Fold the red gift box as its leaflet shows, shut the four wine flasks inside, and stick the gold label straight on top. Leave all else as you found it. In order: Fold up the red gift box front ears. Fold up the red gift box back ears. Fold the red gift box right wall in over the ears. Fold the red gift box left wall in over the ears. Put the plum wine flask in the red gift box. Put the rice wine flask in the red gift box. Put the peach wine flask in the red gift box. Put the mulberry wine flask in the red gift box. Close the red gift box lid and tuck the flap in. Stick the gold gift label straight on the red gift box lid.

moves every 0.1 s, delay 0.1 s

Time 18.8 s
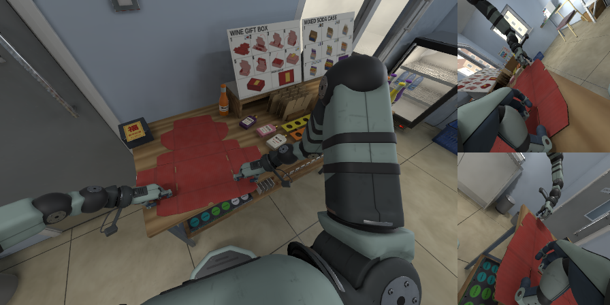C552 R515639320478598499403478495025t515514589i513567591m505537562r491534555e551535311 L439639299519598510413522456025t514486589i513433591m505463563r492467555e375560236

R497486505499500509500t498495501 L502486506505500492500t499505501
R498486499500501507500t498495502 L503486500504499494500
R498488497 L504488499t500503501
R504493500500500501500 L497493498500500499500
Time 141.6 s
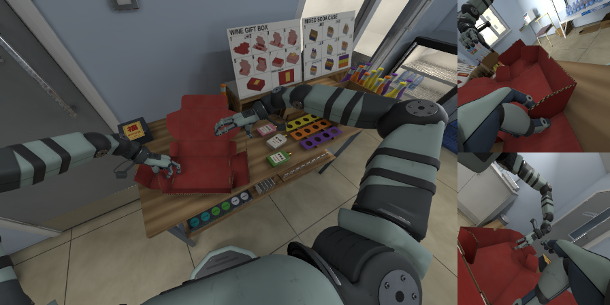C552 R504604346464593490411463476081t513469589i517611591m503610591r490611587e589552305 L439634322505598482404500474018t519475606i518465597m503423605r493476565e396550268

Ri500499500
Ri500497502
Rt500504504i500492507m500497503r500499502
Rt501511509i500486511m500490508r500493506
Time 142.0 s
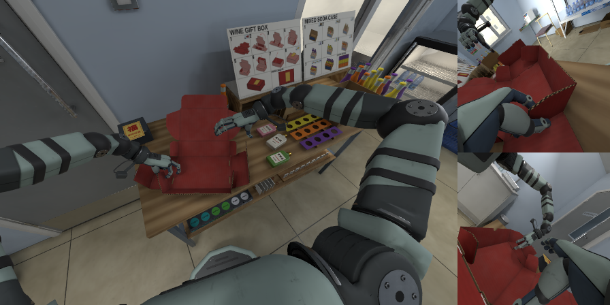C552 R504604346464593490411463476081t513469589i517610590m503610591r490611587e589552305 L439634322505598482404500474018t519475606i518465597m503423605r493476565e396550268

Rt502517512i501484511m500483512r500489509
Rt502516510i500485509m500487509r500482512
Rt501511506m500488507
Rt499506502
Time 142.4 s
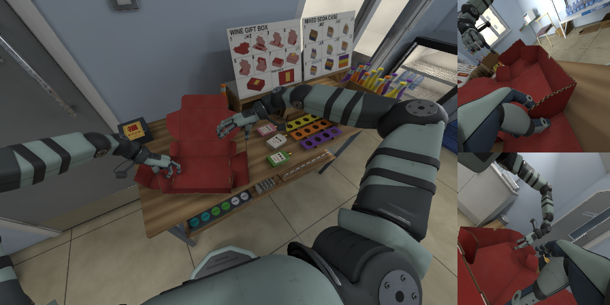C552 R504604346464593490411463476081t514486602i518593603m503595603r490597599e589552305 L439634322505598482404500474018t519475606i518465597m503423605r493476565e396550268

Rr500496502
Ri500497501r500497501 Lt503485495i495510491
R500500499t499503501i500493501m500496500r500494501 Lt501493498i498505496
R500500499500500499500t499506501i500490501m500492500r500492500 L499498501t499500500i500499500
